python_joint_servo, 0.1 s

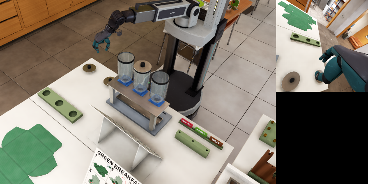R joints 13 100 137 -12 -65 21, 745 -179 1056, 0 1 -100, 85 -53 -1, 41, tips 15 20 122, 24 75 123, 6 76 123, -9 32 78, -19 32 70. Torso joints 654. Base. Camera 1637 780 2067, -55 -40 -73, -64 77 6
arm.servo_j([0.223, 1.738, 0.137, -0.216, -1.134, 0.372])
arm.gripper.move(0.041)
arm.move_thumb(0.015, 0.020, 0.122)
arm.move_index(0.024, 0.075, 0.123)
arm.move_middle(0.006, 0.076, 0.123)
arm.move_ring(-0.009, 0.032, 0.078)
arm.move_little(-0.019, 0.032, 0.070)
torso.move(0.654)
base.move(0.000, 0.000, 0.000)

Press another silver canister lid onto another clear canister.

arm.servo_j([0.283, 1.671, 0.136, -0.208, -1.055, 0.352])
arm.move_little(-0.018, 0.032, 0.070)
